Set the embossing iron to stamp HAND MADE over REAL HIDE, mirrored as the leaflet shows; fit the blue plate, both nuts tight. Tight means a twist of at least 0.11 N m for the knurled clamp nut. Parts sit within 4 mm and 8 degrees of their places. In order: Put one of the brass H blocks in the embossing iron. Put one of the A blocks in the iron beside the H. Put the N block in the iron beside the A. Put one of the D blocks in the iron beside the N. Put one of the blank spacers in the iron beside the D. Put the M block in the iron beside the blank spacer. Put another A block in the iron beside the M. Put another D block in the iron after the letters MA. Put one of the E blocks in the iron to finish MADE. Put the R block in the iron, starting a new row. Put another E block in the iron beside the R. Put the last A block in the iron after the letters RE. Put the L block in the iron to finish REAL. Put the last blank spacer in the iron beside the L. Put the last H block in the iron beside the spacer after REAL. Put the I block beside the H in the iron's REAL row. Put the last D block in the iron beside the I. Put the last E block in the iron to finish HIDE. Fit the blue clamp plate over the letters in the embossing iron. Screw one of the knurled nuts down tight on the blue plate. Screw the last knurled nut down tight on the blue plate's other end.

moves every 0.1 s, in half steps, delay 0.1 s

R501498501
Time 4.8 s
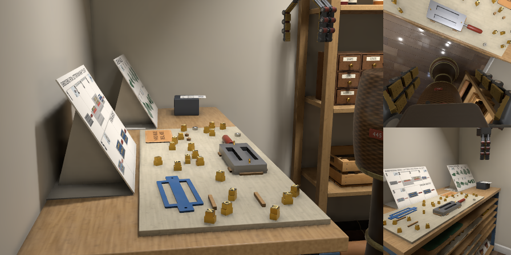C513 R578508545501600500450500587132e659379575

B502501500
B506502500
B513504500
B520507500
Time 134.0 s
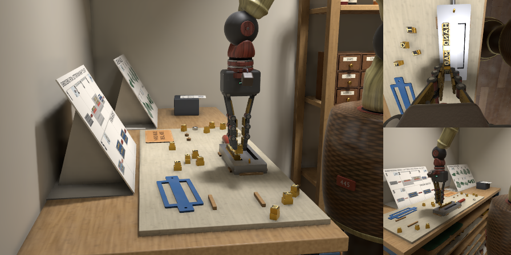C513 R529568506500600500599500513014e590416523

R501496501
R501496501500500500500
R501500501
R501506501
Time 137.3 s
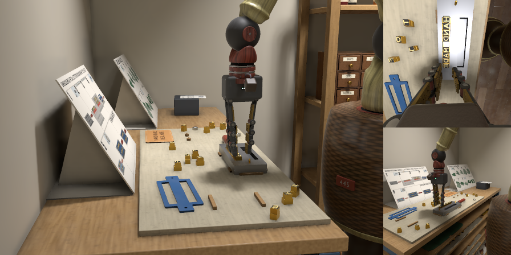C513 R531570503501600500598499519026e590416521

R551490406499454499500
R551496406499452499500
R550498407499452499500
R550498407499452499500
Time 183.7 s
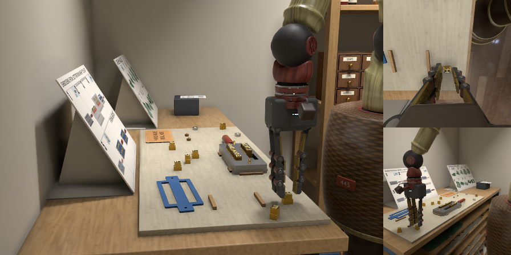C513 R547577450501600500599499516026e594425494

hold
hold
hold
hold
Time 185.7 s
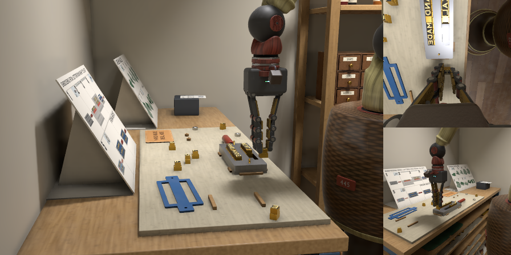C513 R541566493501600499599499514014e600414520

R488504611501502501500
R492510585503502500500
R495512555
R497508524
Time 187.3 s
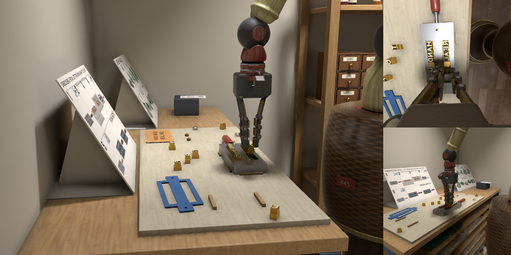C513 R538571518500600500599500511014e596415529

R502508504
R503508503
R501508501
R501506501
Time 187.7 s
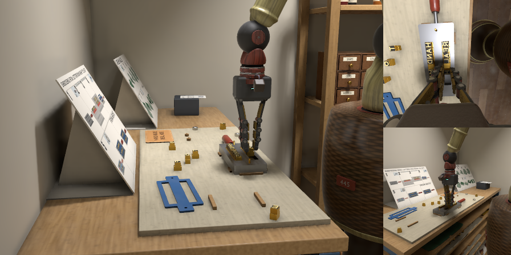C513 R538573518500600500599500511014e594416529

hold
hold
R501496501
hold
hold
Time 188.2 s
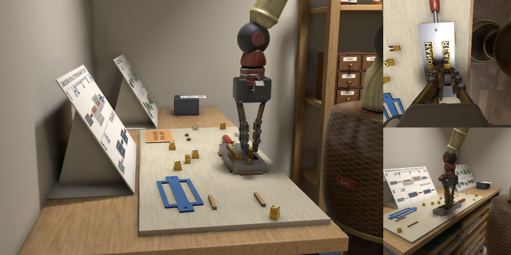C513 R538574518500600500599500511014e593417529

hold
R501498501500500500514
R501498501500500500512
hold
hold
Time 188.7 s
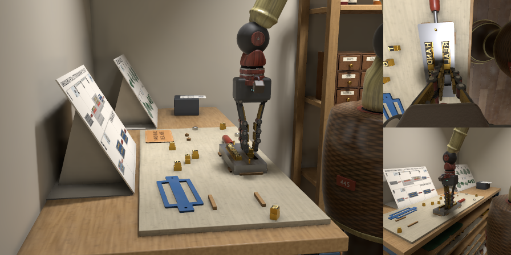C513 R538574518500600500599500511016e593417529

hold
hold
R502490507500498500500
R500476527500494500500
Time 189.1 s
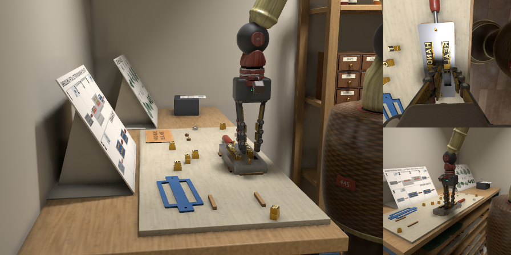C513 R538574519500600500599500512026e593417529

R498466555497490500500
R495470591499484499500
R492480615500478500500
R491490625503476500500
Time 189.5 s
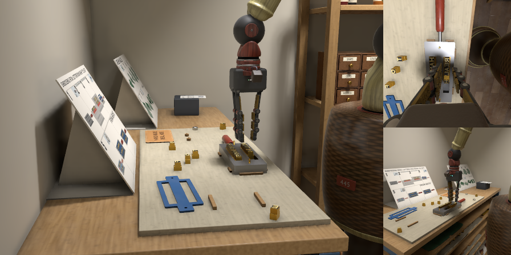C513 R537569532501600499598500521026e597414534

R490496626503476500500
R491498625503476500500
R491498625503476500500
R492498623503476500500
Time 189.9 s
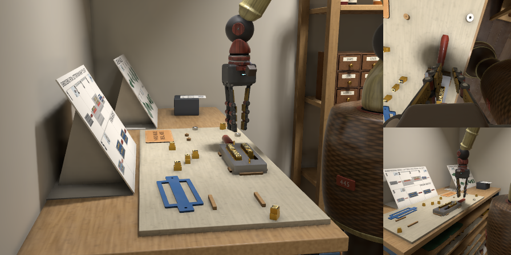C513 R533568558501600498593500538026e595415545

R492496623503478500500
R492496623503478500500
R491496622504476501500
R491498622504476501500
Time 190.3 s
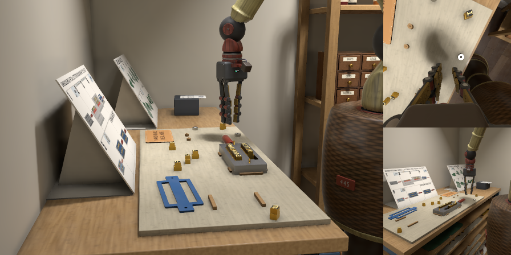C513 R531568584500600498585501552026e592417557

R492500623503476500500
R492504623503476500500
R492510612503478500500
R496522581503484500500
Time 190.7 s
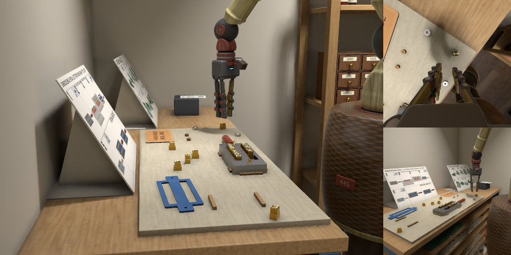C513 R528569610500600498575501566026e588422570

R498526547504490501500
R499514518
hold
hold
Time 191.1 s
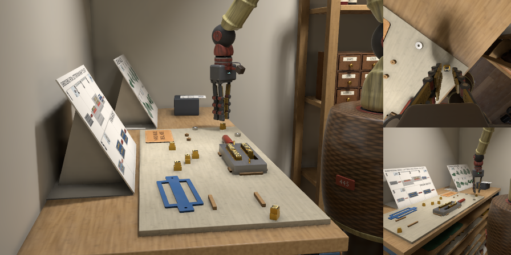C513 R527573619500600499571501571026e585427577

R504498498
hold
hold
R503498497
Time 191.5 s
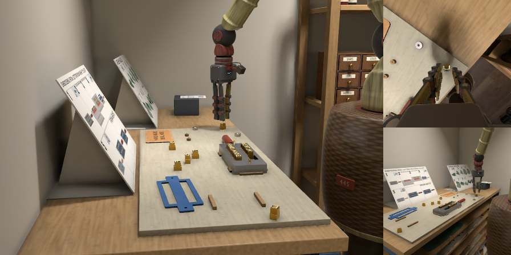C513 R527573619500600499570500571026e585427577

hold
hold
hold
R503510497
R503522497500498497500
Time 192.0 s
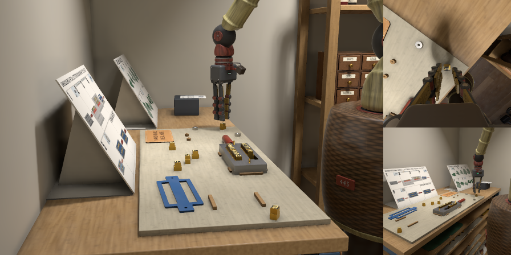C513 R527573618500600500571500571026e585427576

R503524497
R501514499500498500485
R504506498
hold
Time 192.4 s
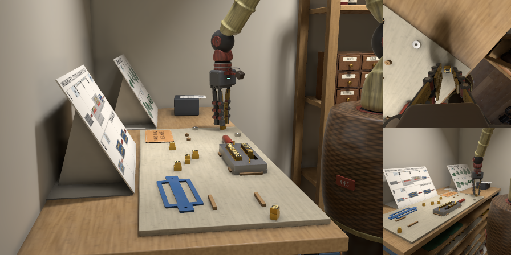C513 R527578618501600499570499572026e583430578

hold
hold
hold
R501496499500500500495
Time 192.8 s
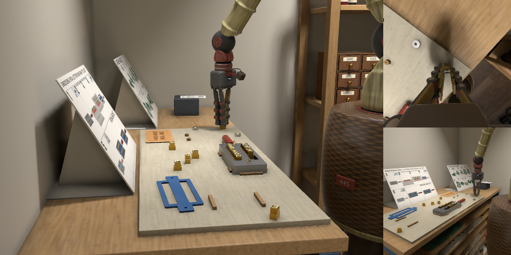C513 R527578618501600499570500572014e583430578

hold
R503494500
R503478500
R503458497
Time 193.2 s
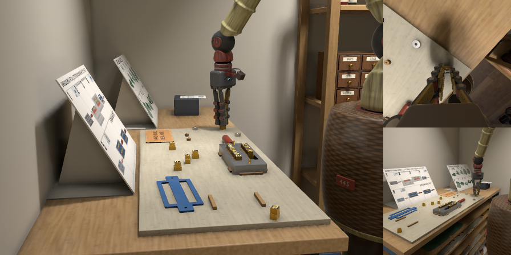C513 R527578618501600499569500572014e583430578

R503444481500504500500
R505442459500508500500
R508456426500514500500
R510474400500518500500
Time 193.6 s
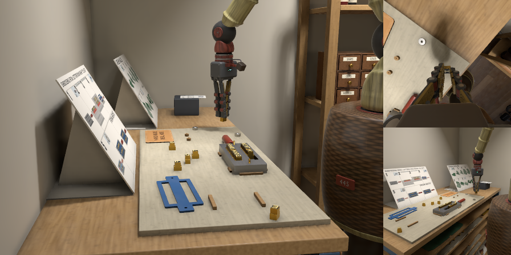C513 R528569614501600500572500570014e587424573

R512490386500520500500
R511496385497522500500
R512498386497522500500
R511498388497522500500
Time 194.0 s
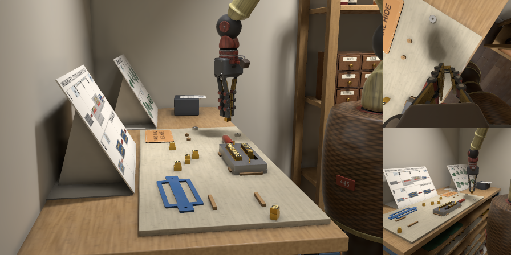C513 R530566592501600501581499559014e592418561

R512498386499520501500
R512498386497520500500
R512496386497522500500
R511496385497522500500
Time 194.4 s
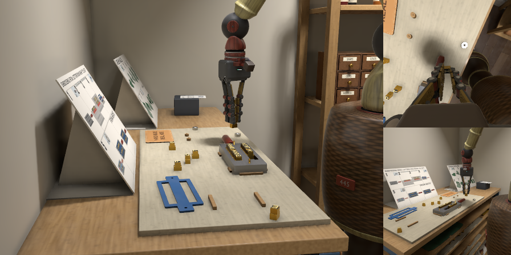C513 R532566568501600501589499546014e595415550

R511498385497520500500
R514498385497520500500
R512498386496522502500
R511498385496522502500
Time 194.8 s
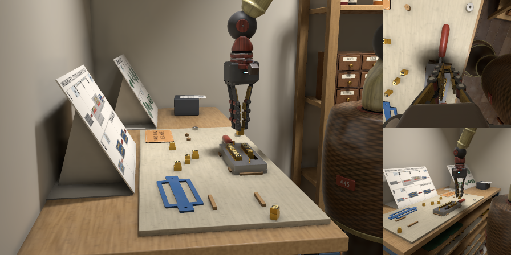C513 R535566545501600501595499532014e598413540

R511500385497522500500
R511502391497520500500
R509508416497516500500
R506512446497510500500
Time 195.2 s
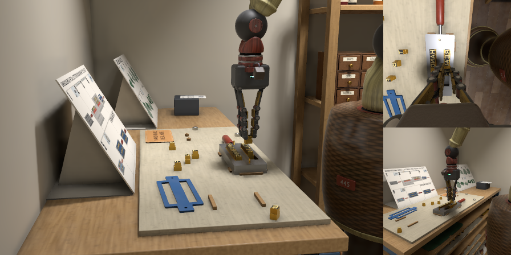C513 R538566521501600502599499517014e599413530

R503508476
R501502493497502500500
hold
hold
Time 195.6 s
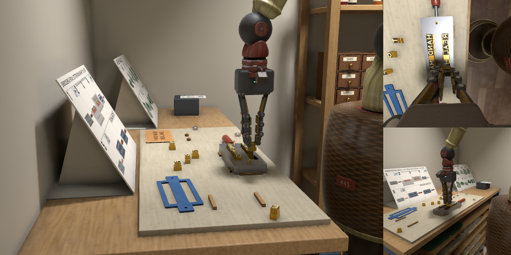C513 R539568514501600500599499512014e598414527

hold
hold
R499496501
hold
hold
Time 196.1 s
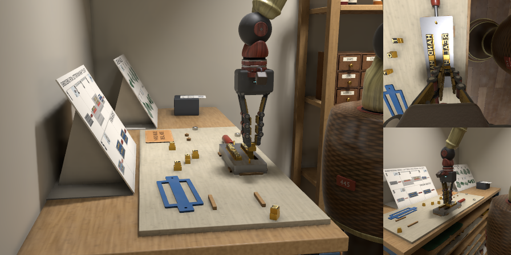C513 R538568514501600500599499512014e598414528

hold
R501498501
R501502501
R501506501
R500508503
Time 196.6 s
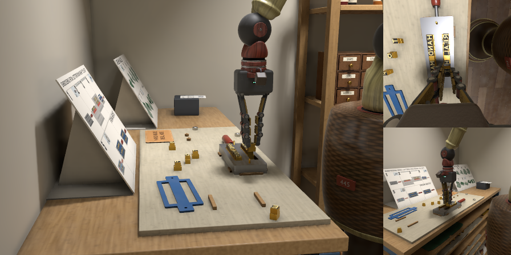C513 R538569514501600500599499512014e597414527

R502508504
R502506504
R503506503
R503506503
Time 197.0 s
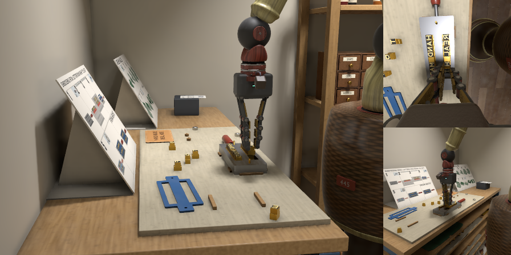C513 R538571514501600500599499512014e596415527

R502508504
R500508506
R502508504
R502508504
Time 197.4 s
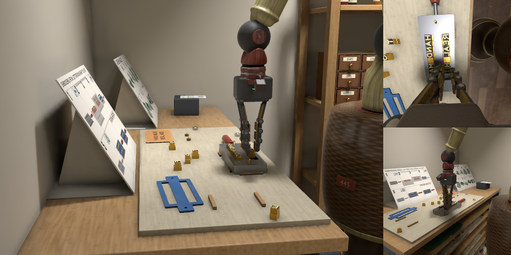C513 R538573514501600500599499512014e594416527

R502506504
R501496501500500500500
R502496504
hold
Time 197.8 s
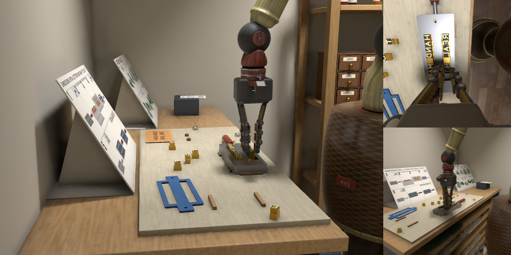C513 R538574514501600500599499512014e593417527

hold
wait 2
R501496501500500500500
hold
hold
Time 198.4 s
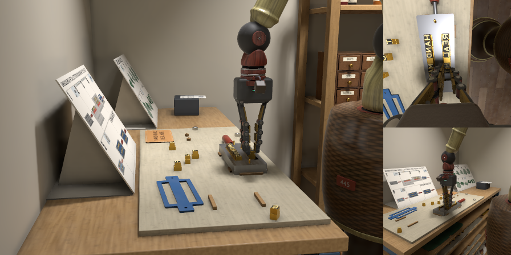C513 R538574514501600499599499511014e594417527

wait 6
R501498501500500500514
R501498501500500500512
hold
hold
hold
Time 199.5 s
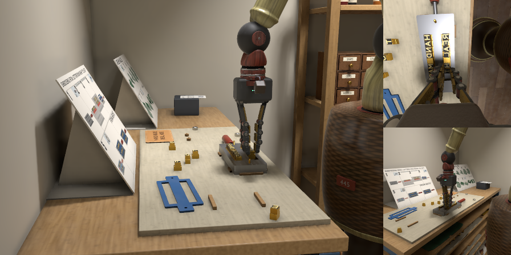C513 R538574514501600499599499512016e593417527

hold
hold
hold
R496490502500494500500
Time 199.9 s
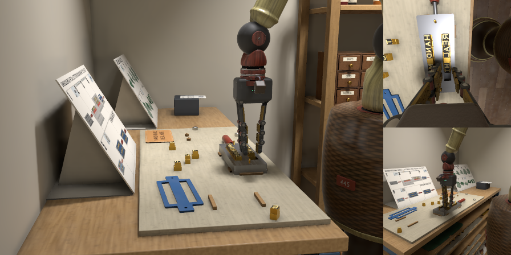C513 R538574514501600499599499512026e593417527

R485474505501480501500
R465464509503462503500
R441470511501440501500
R424482512500422500500
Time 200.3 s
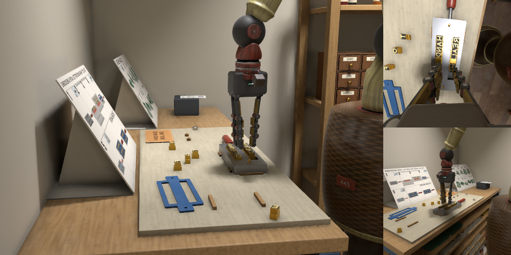C513 R533569515500600500595500531026e594416528

R416492512501416499500
R416496512501414499500
R417496511500414500500
R420498513499414501500
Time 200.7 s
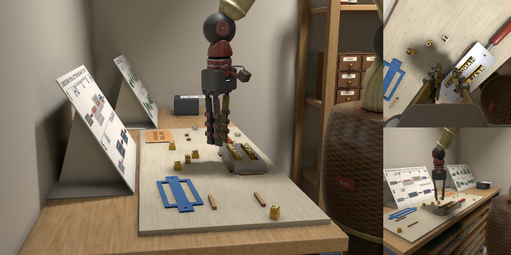C513 R515568517501600500560499580026e585419528

R420502513500414503500
R428510510500422503500
R446522505500444503500
R469526504501466501500
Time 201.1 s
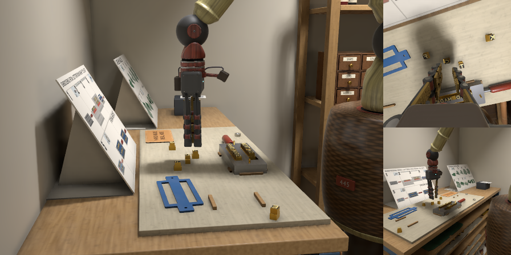C513 R498570519501600500506500600026e574426529

R490514502
hold
R506494500499500501500
hold
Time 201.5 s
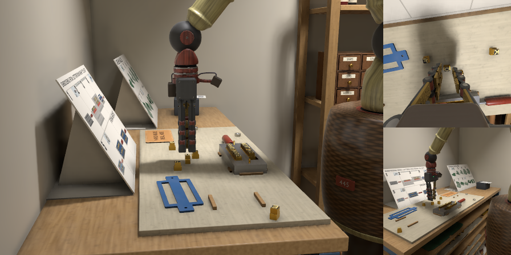C513 R496573519501600500496500600026e569429528

hold
R501512499501498501500
R504524498501496501500
R504526498500496500500
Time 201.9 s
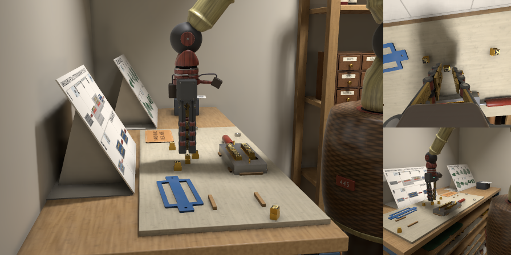C513 R496575519501600500495500600026e569430528

R503516500499498501485
R503506500
hold
hold
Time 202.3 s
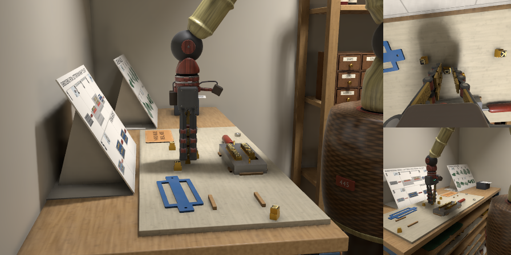C513 R496578519500600500494500600026e567432528

hold
hold
hold
R503496500500500500495
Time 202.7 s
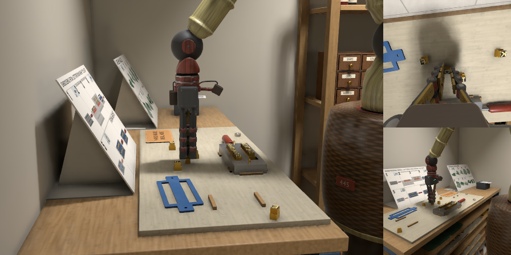C513 R496578519500600500494500600014e567432528

R503494500
R503478500
R504458498500502500500
R517444496500514500500
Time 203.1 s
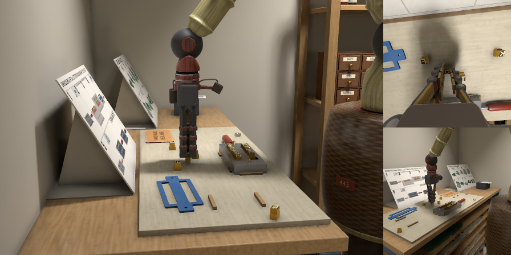C513 R496576519500600500494500600014e568431528

R534442493500530500500
R556456486500554500500
R576474483500576500500
R586490481500586497500
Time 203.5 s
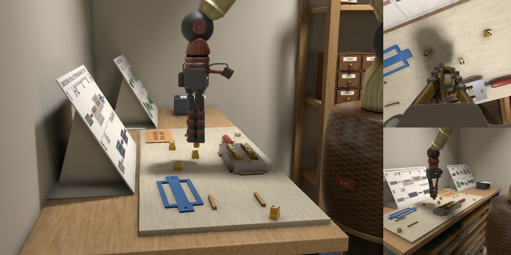C513 R504566518500600500523500597014e577423528

R587494479499588499500
R586498481499588499500
R586498481499586499500
R586500481499586499500
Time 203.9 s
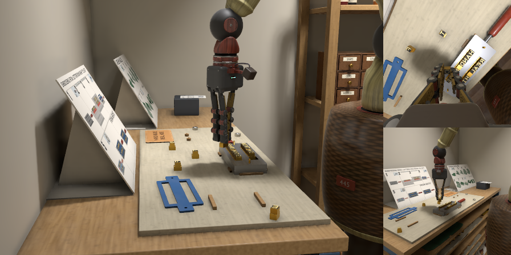C513 R522566514499600500576500565014e588417527

R583502481499584499500
R565508486499566499500
R541512491499542499500
R518508498500520497500
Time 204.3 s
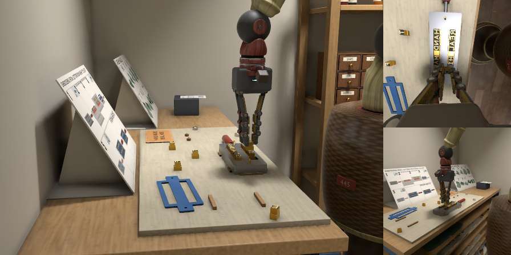C513 R537567511500600500598500517014e598414526

hold
hold
hold
hold
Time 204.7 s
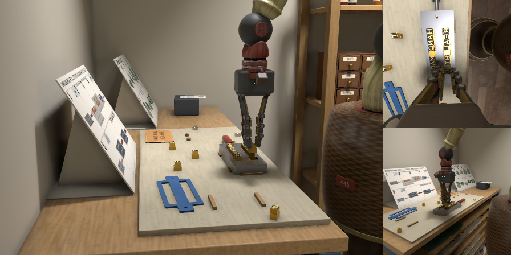C513 R538568511501600500599499512014e597414526

hold
R501496501
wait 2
R503498500499500501500
R504502501
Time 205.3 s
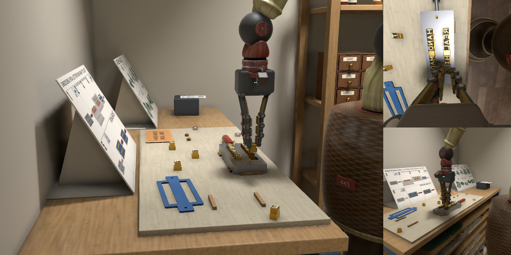C513 R538568511501600500599499512014e598414526

R504506501
R503508503
R500508503
R502506504
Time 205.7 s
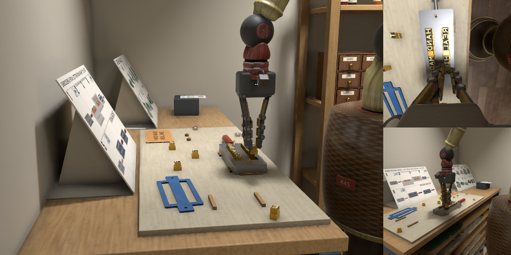C513 R539570511500600500599500512014e597415526

R502506504
R503506503
R500506503
R500506503
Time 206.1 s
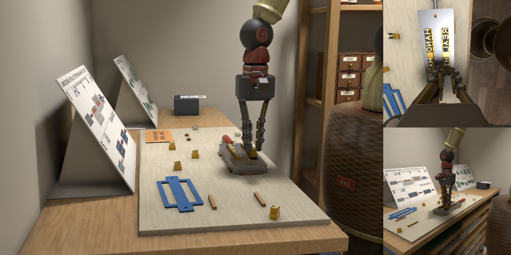C513 R539572511500600500599500512014e596416526

R502508504
R503508503
R501504501
R501502501
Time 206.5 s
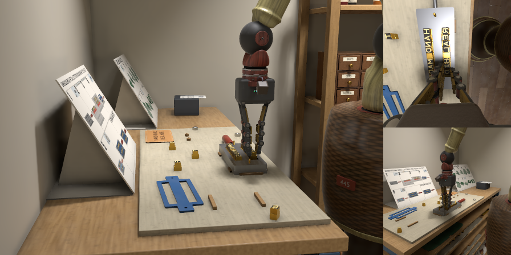C513 R539574511500600500599500512014e594417526

hold
hold
R501498501
hold
hold
